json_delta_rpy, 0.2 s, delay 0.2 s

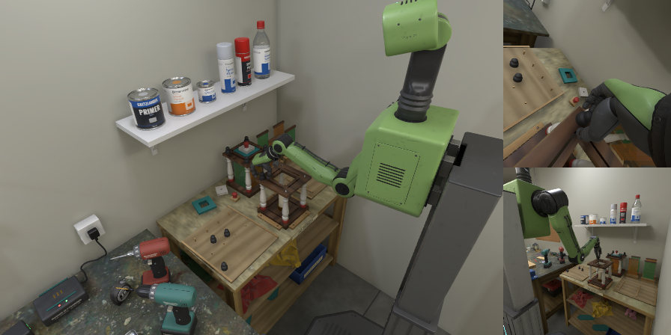R 598 -168 226, 2 -16 -99, 98 20 -1, 41, tips 15 19 124, 24 75 126, 6 75 125, -10 40 66. Base. Camera -51 728 1067, 50 -64 -58, -81 -59 -5

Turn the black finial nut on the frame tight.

{"arm": {"position": {"x": 0.0, "y": -0.4, "z": -0.5}, "rotation": {"roll": -0.2, "pitch": -0.2, "yaw": 0.3}}}
